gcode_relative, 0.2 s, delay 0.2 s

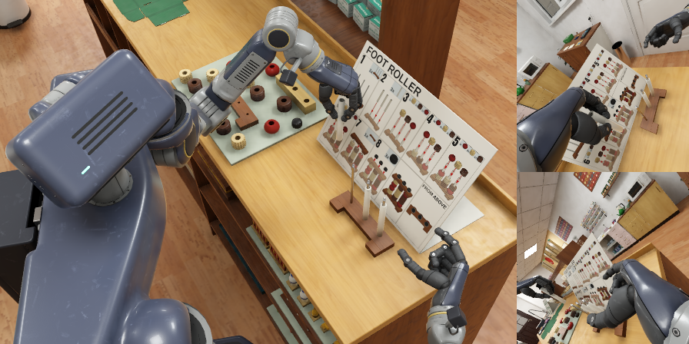R 533 30 1022, -36 93 0, 93 36 0, 50, tips 15 3 124, 15 91 125, 6 44 75, -10 40 66, -21 39 60. L 441 333 1102, 2 -5 -100, -95 32 -4, 6, tips 16 -36 124, 23 -57 124, 6 -57 126, -10 -42 56, -22 -42 51. Base. Camera 231 -490 1972, 1 63 -78, 99 -14 -10

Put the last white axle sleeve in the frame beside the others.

T2 G91 G1 X3.2 Y-19.6 Z-4.7 A-0.2 B0.0 C-1.3 S0.0
T2 M100 (index) 0.1 -0.1 1.0
